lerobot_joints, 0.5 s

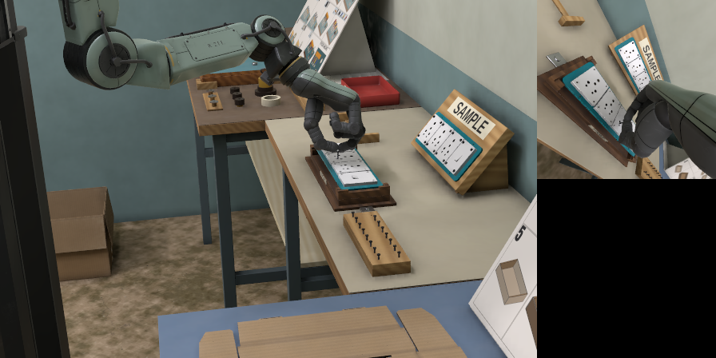R joints -43 -2 94 -40 -71 27, 488 199 63, 11 -43 -90, 97 23 1, 0, tips 22 47 129, 25 65 131, 8 53 85, -14 49 75. Torso joints 794. Base. Camera 528 -1388 619, -10 93 -36, 99 9 -4
{"j1.pos": -43.3, "j2.pos": -1.7, "j3.pos": 93.9, "j4.pos": -40.1, "j5.pos": -71.2, "j6.pos": 27.0, "grip.pos": 0, "thumb_x.pos": 21.8, "thumb_y.pos": 46.9, "thumb_z.pos": 128.7, "index_x.pos": 24.9, "index_y.pos": 64.8, "index_z.pos": 130.6, "middle_x.pos": 8.0, "middle_y.pos": 52.6, "middle_z.pos": 85.0, "ring_x.pos": -13.7, "ring_y.pos": 48.9, "ring_z.pos": 75.4, "t1.pos": 794.0, "forward.pos": 0.0, "left.pos": 0.0, "turn_left.pos": 0.0}

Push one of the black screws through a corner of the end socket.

{"j1.pos": -56.2, "j2.pos": 7.0, "j3.pos": 83.4, "j4.pos": -42.7, "j5.pos": -78.5, "j6.pos": 38.2, "grip.pos": 0, "thumb_x.pos": 21.9, "thumb_y.pos": 47.9, "thumb_z.pos": 128.5, "index_x.pos": 24.8, "index_y.pos": 63.2, "index_z.pos": 129.8, "middle_x.pos": 7.9, "middle_y.pos": 52.6, "middle_z.pos": 84.9, "ring_x.pos": -13.7, "ring_y.pos": 48.9, "ring_z.pos": 75.4, "t1.pos": 794.0, "forward.pos": 0.1, "left.pos": 0.0, "turn_left.pos": 0.0}
